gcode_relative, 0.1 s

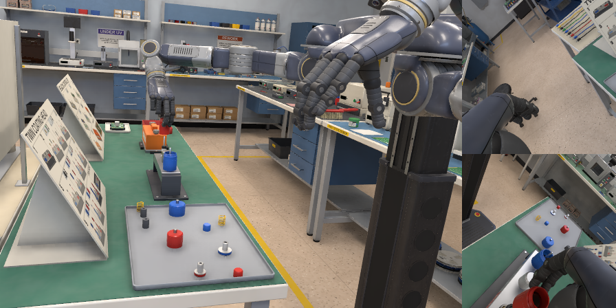R 477 -462 1050, 0 0 -100, -18 98 0, 25, tips 15 25 124, 24 65 125, 6 66 125, -10 43 56, -22 42 51. L 361 380 1226, 0 0 -100, -100 0 0, 96, tips 15 12 123, 21 -106 124, 4 -106 125, -13 -107 122, -28 -104 102. Base. Camera 664 867 1314, -29 -92 -26, -96 28 8

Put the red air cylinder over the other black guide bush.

T1 G91 G1 X-0.3 Y1.3 Z-3.8 A0.0 B0.0 C0.0 S10.3
